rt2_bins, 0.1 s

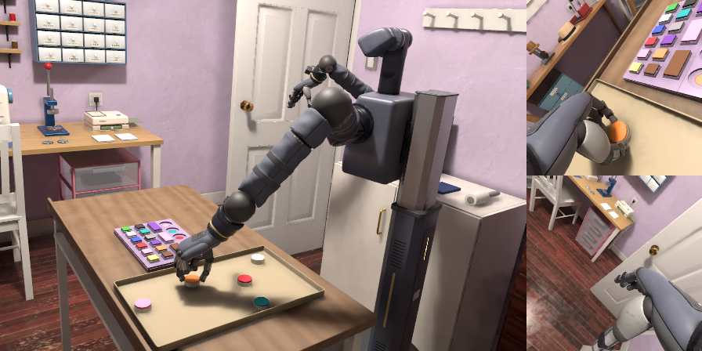R 540 -184 313, 0 0 -100, 100 0 0, 96, tips 15 -12 123, 21 106 124, 4 106 125, -13 107 122, -28 104 102. L 112 747 28, 0 0 -100, -66 -75 0, 20, tips 15 -22 124, 15 -70 125, 6 -44 70, -10 -40 62, -21 -40 55. Camera -648 1389 616, 63 -72 -30, -74 -67 8

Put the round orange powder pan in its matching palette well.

0 128 128 128 128 128 128 0 128 128 128 128 128 128 128 128 128 128 128 128 128 128 128 133 124 135 128 128 128 243 128 128 128 128 128 128 128 128 127 128 128 127 128 128 127
